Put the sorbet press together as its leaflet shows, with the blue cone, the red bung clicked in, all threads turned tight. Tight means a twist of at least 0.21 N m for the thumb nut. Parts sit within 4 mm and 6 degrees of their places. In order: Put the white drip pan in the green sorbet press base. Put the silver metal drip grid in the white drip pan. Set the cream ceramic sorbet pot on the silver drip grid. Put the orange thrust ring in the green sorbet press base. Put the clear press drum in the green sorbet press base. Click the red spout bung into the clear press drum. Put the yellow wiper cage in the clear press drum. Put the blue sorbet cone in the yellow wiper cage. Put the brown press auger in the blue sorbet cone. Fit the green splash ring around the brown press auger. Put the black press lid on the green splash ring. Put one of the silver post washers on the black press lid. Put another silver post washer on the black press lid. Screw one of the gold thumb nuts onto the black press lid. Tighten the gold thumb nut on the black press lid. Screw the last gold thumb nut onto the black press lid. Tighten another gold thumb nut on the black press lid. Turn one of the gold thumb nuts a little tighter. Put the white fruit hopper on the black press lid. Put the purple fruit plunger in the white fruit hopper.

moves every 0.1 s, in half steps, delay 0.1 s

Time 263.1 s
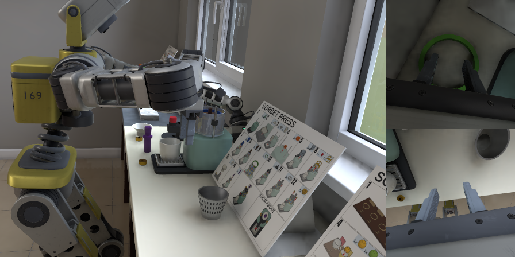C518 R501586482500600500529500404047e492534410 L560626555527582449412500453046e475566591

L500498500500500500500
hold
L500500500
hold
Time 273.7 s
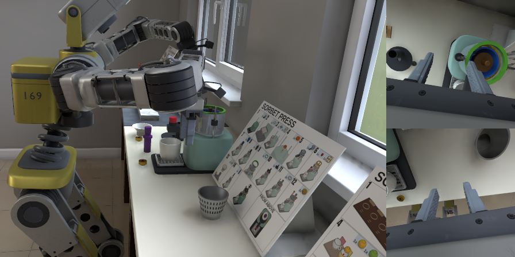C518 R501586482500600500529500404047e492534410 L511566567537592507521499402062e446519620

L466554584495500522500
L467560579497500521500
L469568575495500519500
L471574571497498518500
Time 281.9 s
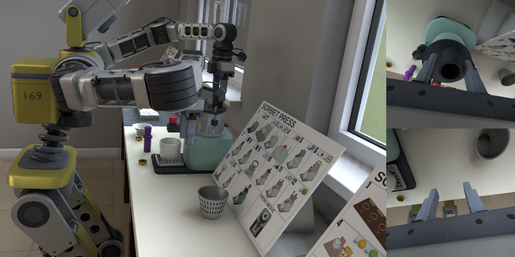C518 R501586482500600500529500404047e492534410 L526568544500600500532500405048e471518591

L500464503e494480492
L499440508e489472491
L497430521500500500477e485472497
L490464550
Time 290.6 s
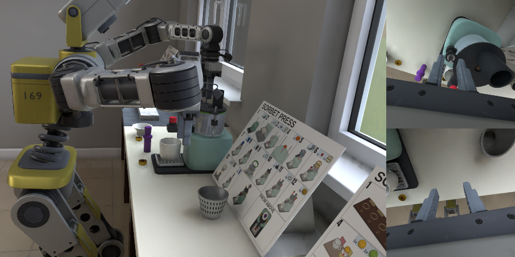C518 R498587486500600500529500404047e494534413 L516569559500600500538500408024e462519606

R447538573 L494480558500502500500e472494526
R446538576 L489532580500504500500e467522548
R445538578 L489560590500506500500e464536554
R444538576 L491562589500506500500e465538548
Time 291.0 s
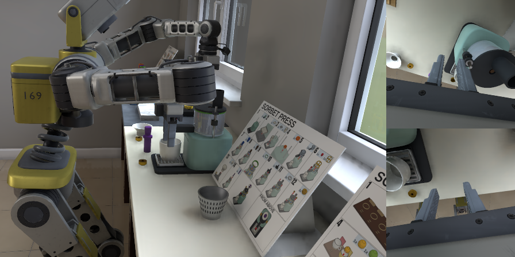C518 R486596502500600499529499404047e502535430 L515568573500600500536500407024e456518612

R444538576 L490560587e464536544
R445538578 L490562587500504500500
R445538578 L491562589500506500500
R447540573 L491562589500504500500
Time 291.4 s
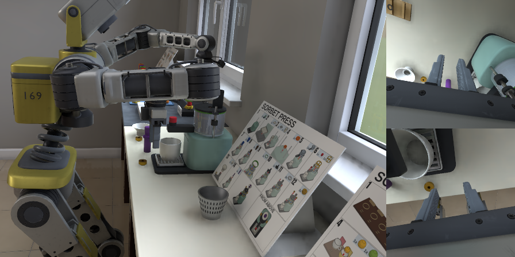C518 R474604520500600499529499404047e507538454 L513582593500600500532500405024e448526622

R455554561 L490562587501504502500
R466564544 L490560587501506502500e474526519
R482556523 L490560587500504500500e473524518
R495538507 L490560587500504500500e476528515
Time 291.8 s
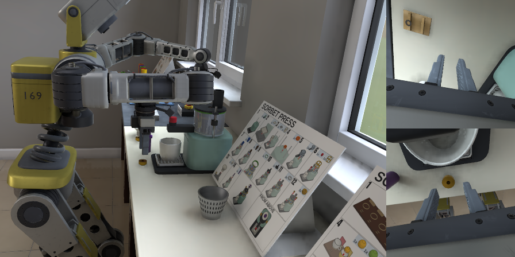C518 R465617532500600499529499404047e505546473 L511595612500600500528500404024e441534628

R500520500 L490560587500504500500e481526511
R500506500 L491560589502504499500e491526508
L491560586502506499500e494528505
L490556579e501522502
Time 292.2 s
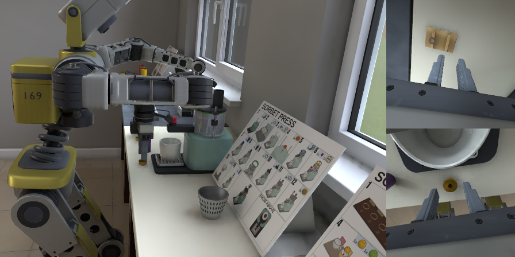C518 R465620532500600500529500404047e504549474 L508609632500600500525500403024e438540631

L494546552500502500500e507520499
L498536523e506514498
L501520504
L500504500
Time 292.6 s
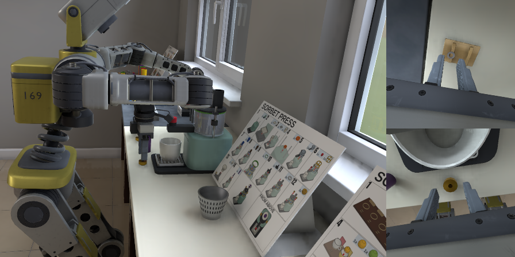C518 R465620532500600500529500404047e504549474 L507619642500600499523499403024e439545631

hold
hold
hold
R502486499 L503512500
R503468495 L504524499
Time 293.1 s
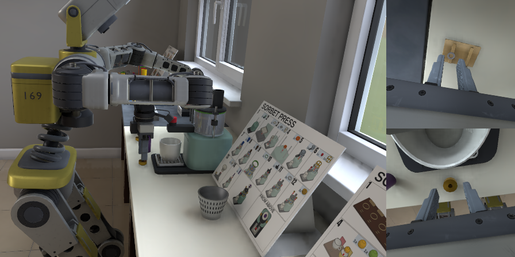C518 R465620532500600500529500404047e504549474 L507619642500600500523500403024e439545631

R515448480 L503530497
R529436463 L500528500502500499500
R542442444e509454424 L500516500
R550454429e505462407 L500504500500500500488
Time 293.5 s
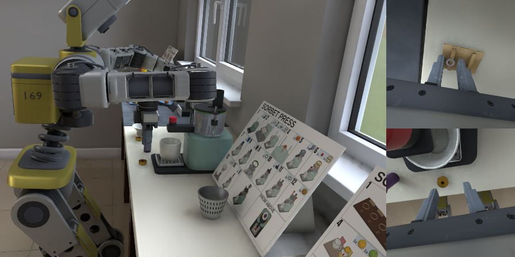C518 R469608526500600500529500404047e506542467 L508625642500600500523500403024e440547630

R554460424e500478398
R556462424
R556462424
R555462422
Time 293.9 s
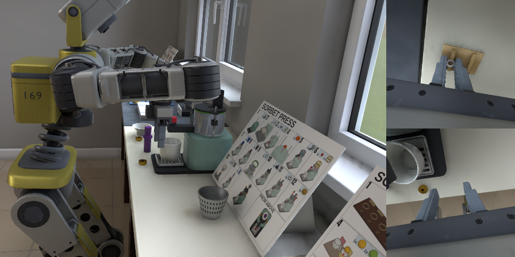C518 R481599509500600500529500404047e506536444 L508625642500600500523500403016e440547630

R555462422 L500500500500500500495
R555464425
R555464428
R550466432
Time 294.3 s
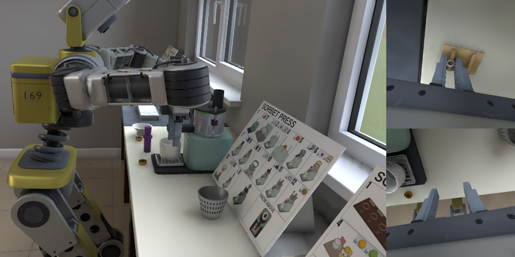C518 R493591492500600500530500404047e499535422 L508625642500600500523500403015e440547630

R537474448
R523484468e481494474
R511492485e491494489
Re497496497
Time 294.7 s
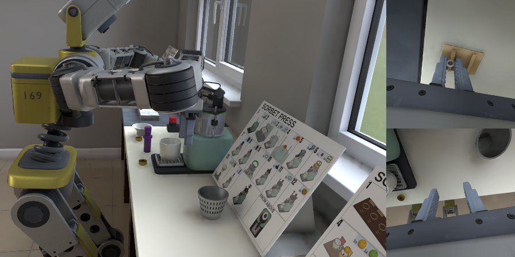C518 R500585482500600500530500404047e492534410 L508625642500600500523500403015e440547630

hold
hold
R492506512 L499484498
R482514525 L496464493
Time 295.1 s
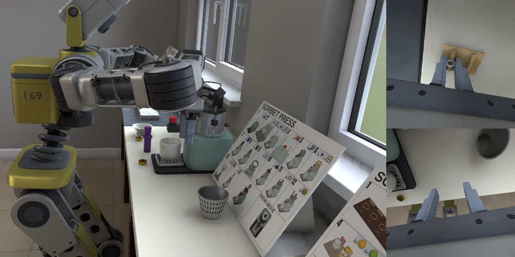C518 R501585482500600500529500404047e492534410 L508625642500600500523500403015e440547630

R466524547 L487448469
R455532564 L477438441500498500500
R447536573 L470434426
R444538576e536498593 L468436422498496501500
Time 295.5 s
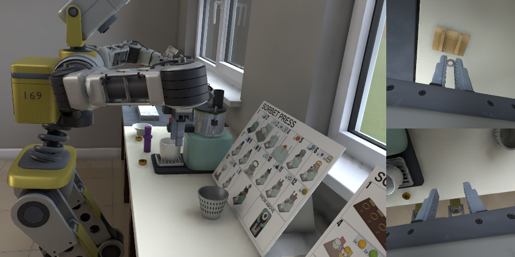C518 R492591494500600499529499404047e498534420 L504612632501600500524500403015e434543632

R444540576e533502598 L469436419e476474502
R445538578 L469434419500498503500
R444538576 L467434420500498503500
R444538576 L467436420498496501500
